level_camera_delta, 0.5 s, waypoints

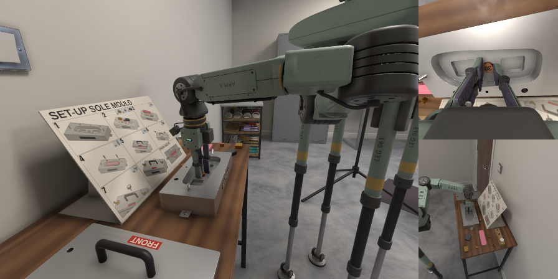R -36 259 525, 5 99 11, -41 12 -91, 20. Base. Camera 1109, -1 29 96, 100 4 0

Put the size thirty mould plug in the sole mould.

R500500501500500500515 B500500500
